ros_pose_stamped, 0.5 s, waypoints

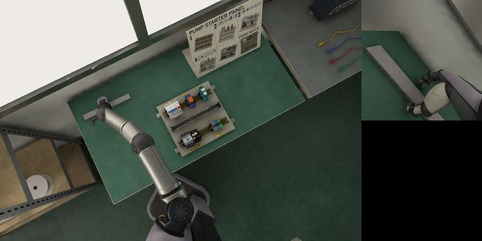R 650 -395 19, 0 0 -100, 81 -58 0, 49, tips 12 8 105, 20 70 105, 5 70 105, -8 34 55. Base. Camera 155 -335 1204, 7 -15 -99, -89 -46 0
pose: {position: {x: 0.6504, y: -0.3955, z: 0.0191}, orientation: {x: -0.890, y: -0.457, z: -0.003, w: 0.000}}
gripper: {position: 0.0490}
thumb: {thumb_x: 0.0125, thumb_y: 0.0084, thumb_z: 0.1046}
index: {index_x: 0.0197, index_y: 0.0704, index_z: 0.1049}
middle: {middle_x: 0.0055, middle_y: 0.0696, middle_z: 0.1049}
ring: {ring_x: -0.0084, ring_y: 0.0340, ring_z: 0.0550}
base: {forward: 0.0000, left: 0.0000, turn_left: 0.000}

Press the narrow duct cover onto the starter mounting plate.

pose: {position: {x: 0.6505, y: -0.3955, z: 0.0121}, orientation: {x: -0.891, y: -0.455, z: -0.002, w: 0.000}}
thumb: {thumb_x: 0.0123, thumb_y: 0.0082, thumb_z: 0.1045}
middle: {middle_x: 0.0055, middle_y: 0.0697, middle_z: 0.1049}
ring: {ring_x: -0.0084, ring_y: 0.0339, ring_z: 0.0545}
base: {forward: 0.0000, left: 0.0002, turn_left: 0.001}
